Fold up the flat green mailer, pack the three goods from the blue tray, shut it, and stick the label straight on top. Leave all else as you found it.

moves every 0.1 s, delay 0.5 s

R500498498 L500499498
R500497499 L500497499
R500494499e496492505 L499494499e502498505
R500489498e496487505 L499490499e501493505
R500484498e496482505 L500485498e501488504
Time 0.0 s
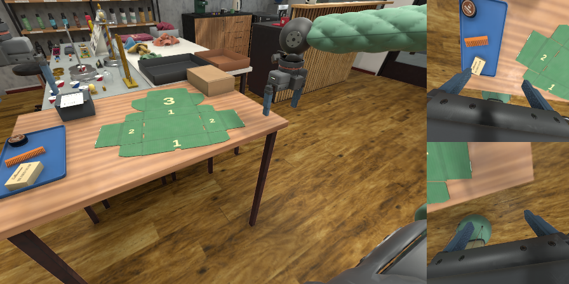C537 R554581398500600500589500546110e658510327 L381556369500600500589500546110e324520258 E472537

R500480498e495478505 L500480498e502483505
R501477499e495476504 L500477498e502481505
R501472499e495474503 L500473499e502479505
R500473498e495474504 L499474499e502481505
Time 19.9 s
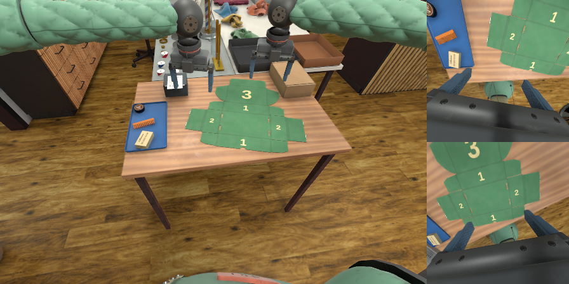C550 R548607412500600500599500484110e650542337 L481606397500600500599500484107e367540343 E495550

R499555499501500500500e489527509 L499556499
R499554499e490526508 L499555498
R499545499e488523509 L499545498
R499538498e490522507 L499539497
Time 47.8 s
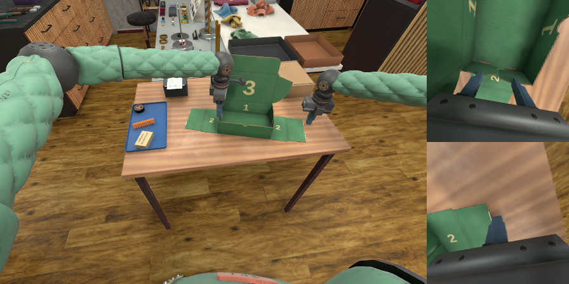C550 R607666413500600500599500484000e670561313 L506651420500600500485500401063e399565359 E495550

R494481500507500499500
R493474500509500499500
R489472501509500499500 L499509498
R483474502506500499500e498492504 L499509498500500499500
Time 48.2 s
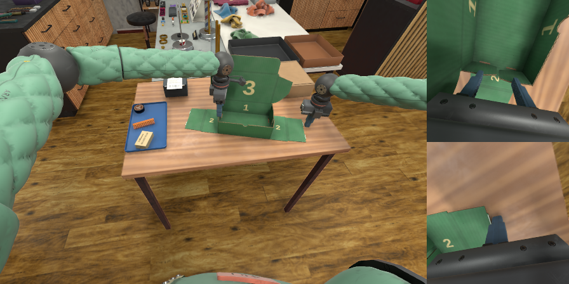C550 R607669413500600500599500484000e669563314 L506651421500600500485500401063e399565359 E495550

R478476502503500500500
R473479503
R470485504
R467491504
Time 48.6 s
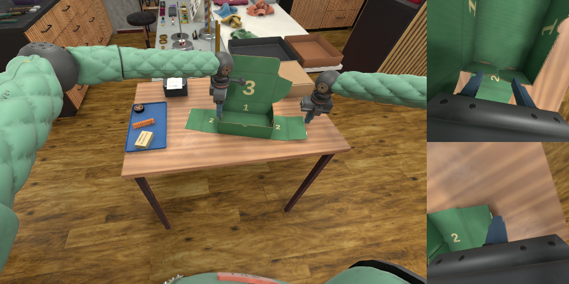C550 R604661413502600510599499484000e671561311 L506651420500600500485500401063e399565359 E495550

R465496504
R467504504
R474508503500500501500e484503521
R502506499500500502500
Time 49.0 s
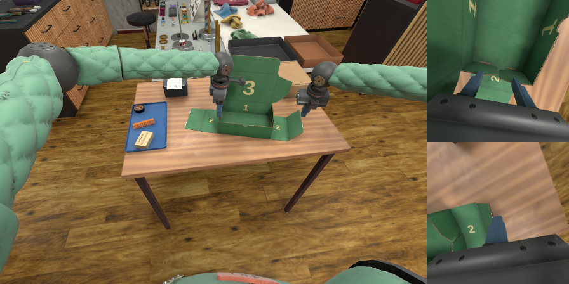C550 R596652415503599514599499484000e671558312 L506651421500600500485500401063e399565359 E495550

R532502494500500503500
R548509491501500504500
R545520491501500504500
R527532494500500503500e505511491
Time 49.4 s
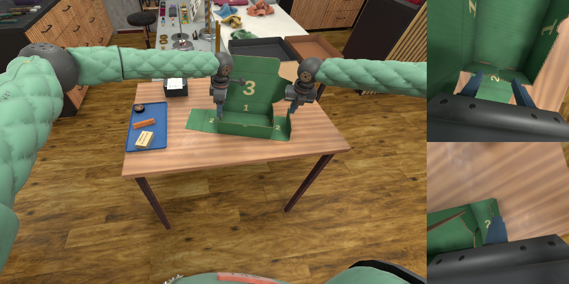C550 R583650417502599514599500484000e666559320 L506651421501600500485500401063e399565359 E495550

R507538498500500501500e495513506
R490534500e488512517
R482526501
R472512503
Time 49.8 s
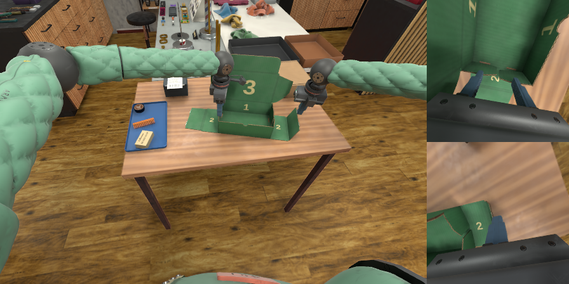C550 R596651415497599515599505484000e671558313 L506651421500600500485500401063e400565359 E495550

R466503503
R469499503
R478497501
R482492501502499505500
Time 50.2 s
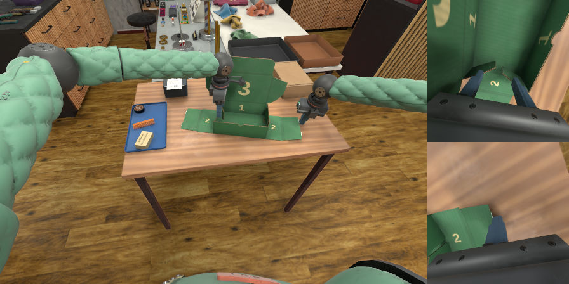C550 R598667415497599515598506484000e670563313 L505651421500600500485500401067e398565359 E495550

R491487500504500507500
R495478499508501508500
R494473498511501509500
R490473499514502509500e511497484
